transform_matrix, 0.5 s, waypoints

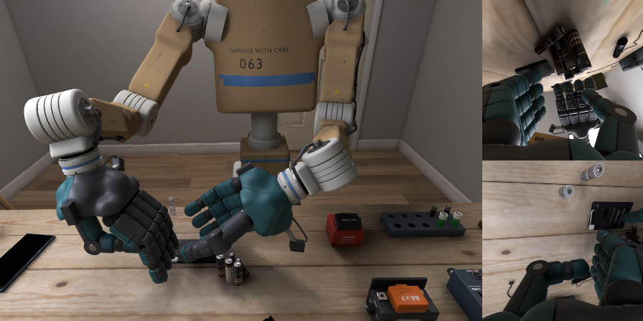R 665 -296 54, 13 18 -97, 0 98 18, 22, tips 0 30 144, 43 78 187, 14 78 187, -14 78 187, -43 78 187. L 634 -156 76, 9 -86 -50, 95 -7 30, 79, tips 0 54 180, 43 -51 184, 14 -51 184, -14 -51 184, -43 -51 184. Camera 1053 -69 461, -88 -2 -48, -1 100 -3
right matrix: -0.991 -0.005 0.133 0.665 0.020 0.983 0.183 -0.296 -0.132 0.184 -0.974 0.054; gripper: 0.022; thumb: 0.000 0.030 0.144; index: 0.043 0.078 0.187; middle: 0.014 0.078 0.187; ring: -0.014 0.078 0.187; little: -0.043 0.078 0.187
left matrix: 0.291 0.952 0.092 0.634 0.506 -0.072 -0.860 -0.156 -0.812 0.296 -0.503 0.076; gripper: 0.079; thumb: 0.000 0.054 0.180; index: 0.043 -0.051 0.184; middle: 0.014 -0.051 0.184; ring: -0.014 -0.051 0.184; little: -0.043 -0.051 0.184

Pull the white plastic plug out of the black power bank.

right matrix: -0.991 -0.005 0.133 0.665 0.020 0.983 0.183 -0.296 -0.131 0.184 -0.974 0.053; gripper: 0.012; index: 0.043 0.066 0.187; middle: 0.014 0.066 0.187; ring: -0.014 0.066 0.187; little: -0.043 0.066 0.187
left matrix: 0.317 0.943 0.105 0.634 0.501 -0.073 -0.862 -0.156 -0.805 0.326 -0.495 0.064; gripper: 0.082; index: 0.043 -0.062 0.184; middle: 0.014 -0.050 0.184; ring: -0.014 -0.050 0.184; little: -0.043 -0.050 0.184
